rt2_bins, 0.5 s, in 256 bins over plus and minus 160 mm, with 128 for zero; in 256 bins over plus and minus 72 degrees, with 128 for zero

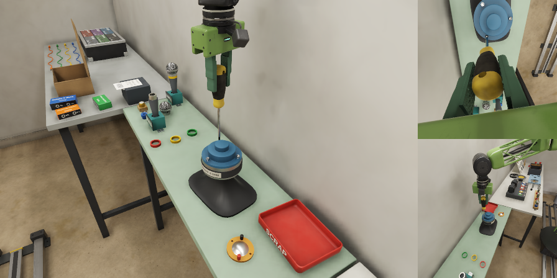R 1031 -82 284, 0 0 -100, -92 40 0, 32. Base. Camera 504 -286 530, 75 33 -57, 39 -92 -2

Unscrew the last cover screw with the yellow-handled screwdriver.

0 129 128 129 129 128 51 255 128 128 128
